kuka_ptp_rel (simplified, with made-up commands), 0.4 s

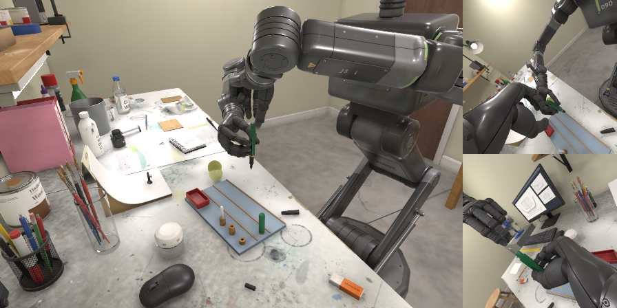R joints 63 50 -75 106 93 -7 59, 507 -27 191, -9 98 -20, 100 8 -4, 11, tips 16 32 124, 22 58 126, 4 58 125, -12 57 122, -28 54 109. L joints 100 20 -83 57 135 -85 -73, 534 27 281, -5 -19 -98, 38 91 -19, 23, tips 15 -28 124, 24 -66 125, 6 -66 125, -10 -40 66, -21 -39 59. Torso joints 248. Base. Camera 898 478 511, -48 -73 -48, -82 57 -4

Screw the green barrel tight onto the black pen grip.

R: PTP_REL {A1 -15.39, A2 3.53, A3 20.77, A4 -1.70, A5 20.13, A6 -13.18, A7 -25.61}
R: GRIP(0.0)
R: SET_middle({middle_x -0.2, middle_y -1.0, middle_z -0.8})
L: PTP_REL {A1 2.82, A2 6.67, A3 -6.30, A4 11.79, A5 -6.65, A6 18.02, A7 27.51}
L: GRIP(24.7)
L: SET_thumb({thumb_x 0.2, thumb_y 3.4, thumb_z 0.7})
L: SET_index({index_x -0.4, index_y -3.0, index_z 0.7})
L: SET_middle({middle_x 0.0, middle_y -2.1, middle_z 0.7})
SET_torso({t1 -1.1})
